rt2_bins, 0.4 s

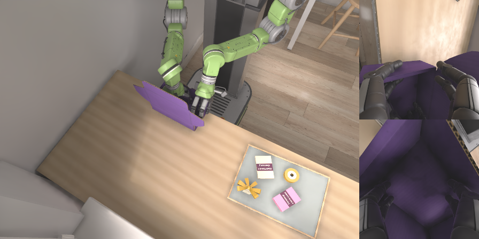R 411 -33 16, 1 1 -100, -74 67 0, 117, tips 18 -66 146, 18 67 146, -18 67 146, -18 -66 146. L 433 111 76, 58 9 -81, 81 4 59, 70, tips 18 44 147, 18 -42 147, -18 -43 146, -18 44 147. Base. Camera 878 337 1055, -35 -27 -90, -50 86 -6

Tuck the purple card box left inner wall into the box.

0 128 128 128 128 128 128 50 128 128 128 128 127 128 128 127 128 128 129 128 128 135 131 160 126 147 108 128 128 128 128 127 128 128 127 128 128 128 128 128 128 128
